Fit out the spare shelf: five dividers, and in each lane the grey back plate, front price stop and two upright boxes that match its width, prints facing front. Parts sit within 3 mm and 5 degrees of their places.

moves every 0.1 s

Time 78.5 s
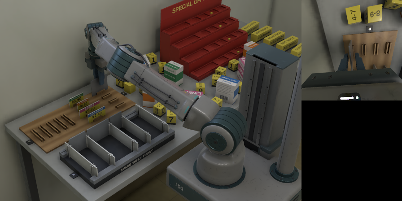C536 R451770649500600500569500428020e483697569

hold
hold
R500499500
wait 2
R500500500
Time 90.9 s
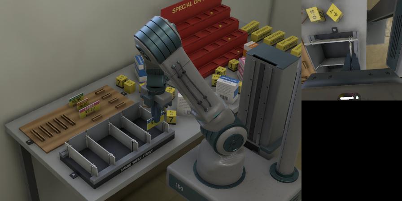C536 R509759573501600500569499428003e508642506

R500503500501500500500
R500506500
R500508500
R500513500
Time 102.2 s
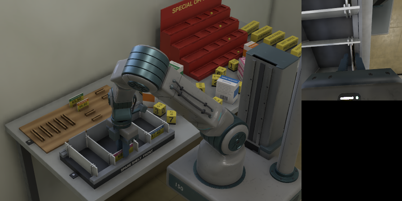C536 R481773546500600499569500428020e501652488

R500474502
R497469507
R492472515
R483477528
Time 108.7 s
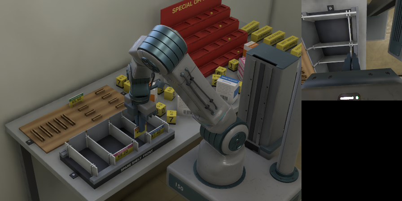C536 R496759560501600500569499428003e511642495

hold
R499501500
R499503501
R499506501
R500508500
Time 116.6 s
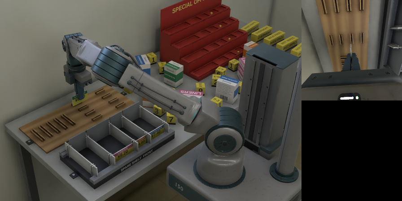C536 R438758604500600501570501428003e476676530

R518487448e512472452
R519489448e515473454
R519490448e518474457
R518492449e521476458
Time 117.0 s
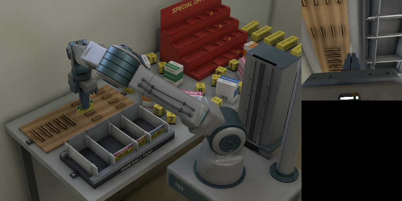C536 R446753583500600501570500428003e483665511

R518493448e523478460
R518494448e525480461
R519495448e528481462
R518497448e529483464
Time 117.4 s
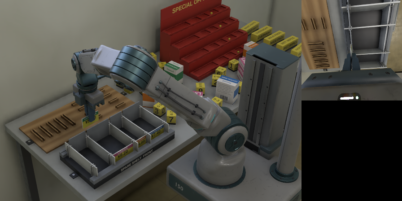C536 R454751562500600501570500428003e493656495

R518498447e531485465
R518500447e532487467
R519503448e532490469
R518508452
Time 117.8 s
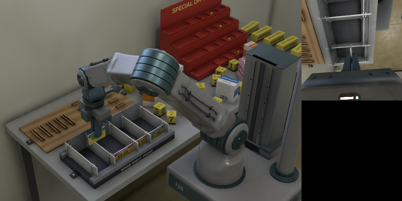C536 R461752541501600501570500428003e506650481

R515512458
R510516471
R505518485
R501513495
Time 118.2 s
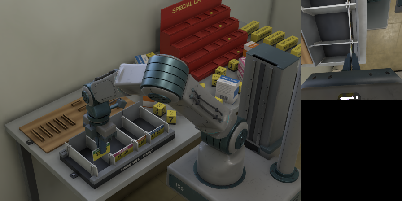C536 R465758530501600501570500428003e512650474

R500505499
R500500499499500500500
hold
hold
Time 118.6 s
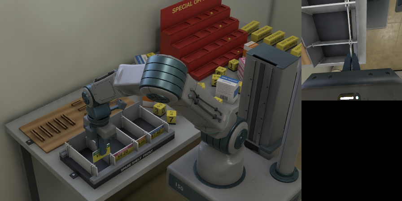C536 R465759530501600500569499428003e511650475

R500501501
R500503501
R499506501
R499508500
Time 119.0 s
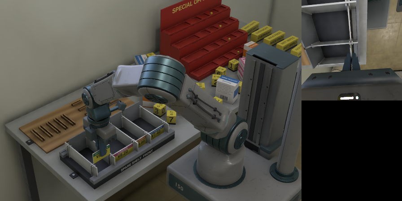C536 R465760530501600500569499428003e510651475

R500512500
R500517500
R500522500
R500523500
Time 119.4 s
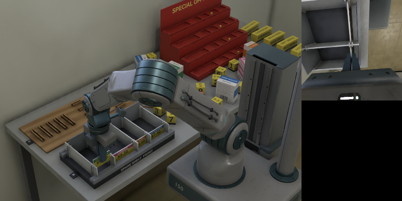C536 R465768530501600500569499428003e506653475

R500520500
R501515500
R500509500
R500505500
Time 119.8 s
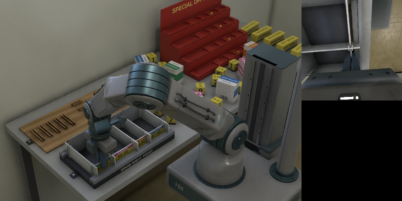C536 R465773530501600500569499428003e502656476

hold
hold
R500501500500500500517
hold
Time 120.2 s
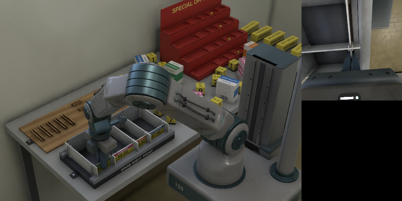C536 R465773530501600500569499428016e502656476

hold
hold
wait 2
R500485500
R500471501e517489495
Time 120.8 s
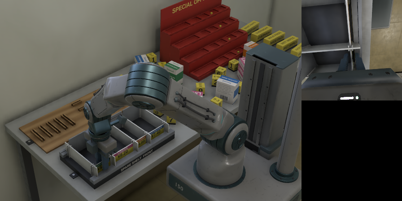C536 R465772530501600500569499428020e503656476

R503465507
R506470515500498500500
R511475529500495500500
R516478541500493500500
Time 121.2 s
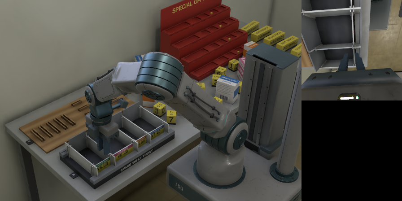C536 R467759536500600500572500430020e509649479

R520482549500492499500
R520485552500492499540
R520488553500491500540
R520490554500491500540
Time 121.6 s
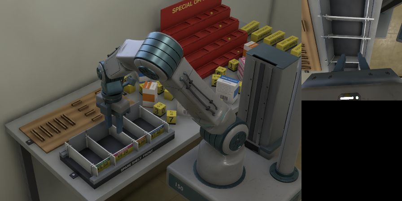C536 R475753556501600499579499439051e509644493

R520491554501491500523
R520493553501491500500
R521494553500491500500e491501537
R521495554500491500500
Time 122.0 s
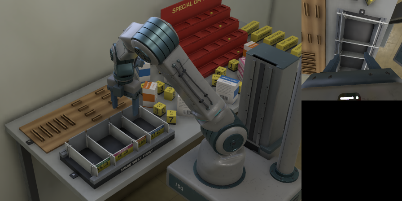C536 R483750578500600500586500450074e506643508

R520496554500492500500
R520497553501492500500
R521498553501491500500
R521500554500491500500
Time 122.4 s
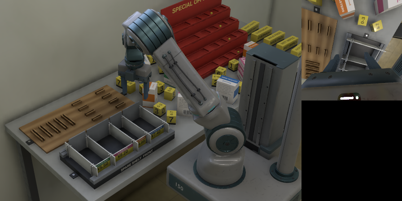C536 R491749600500600500592500461074e503645525

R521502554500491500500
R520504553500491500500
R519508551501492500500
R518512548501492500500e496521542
